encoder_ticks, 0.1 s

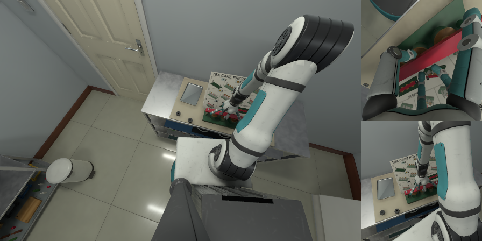R joints 18 32 129 0 19 -6, 431 -120 120, 0 0 -100, 98 -22 0, 48, tips 0 -32 147, 105 -34 135, 19 25 147, -19 25 146, -104 -34 136. Torso joints 797. Base. Camera 1 190 920, 40 2 -91, 6 -100 0
2254,2414,3516,2051,2260,1983,48,0,-32,147,105,-34,135,19,25,147,-19,25,146,-104,-34,136,797,0,0,2048

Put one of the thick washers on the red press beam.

2254,2388,3522,2050,2280,1990,47,0,-32,147,112,-37,130,19,25,147,-19,25,147,-113,-36,130,797,0,0,2048
